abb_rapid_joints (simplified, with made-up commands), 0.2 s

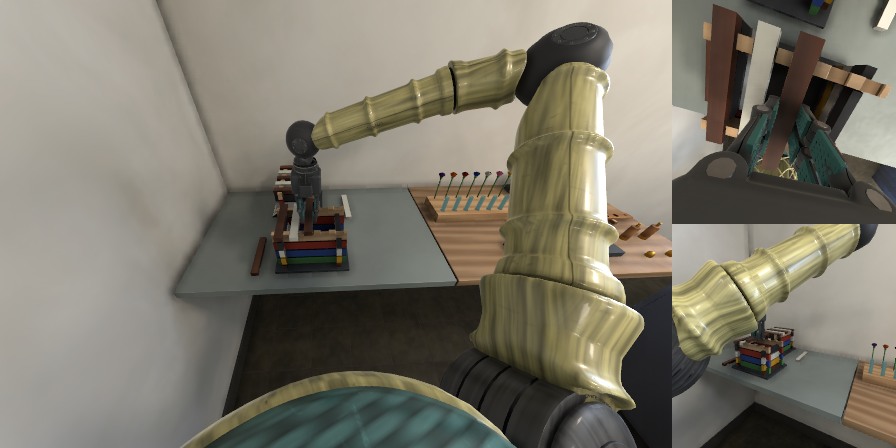R joints 135 44 46 116 115 68 -102, 654 -203 189, 1 3 -100, -39 -92 -3, 24. Torso joints 547. Base. Head -26 41. Camera 126 -38 624, 68 -33 -66, -44 -90 0
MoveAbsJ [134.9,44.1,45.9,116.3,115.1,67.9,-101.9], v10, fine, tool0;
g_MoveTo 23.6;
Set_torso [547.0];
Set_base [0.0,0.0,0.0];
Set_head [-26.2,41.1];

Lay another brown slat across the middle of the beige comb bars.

MoveAbsJ [134.4,44.2,45.6,116.4,114.5,67.4,-101.8], v40, fine, tool0;
g_MoveTo 15.7;
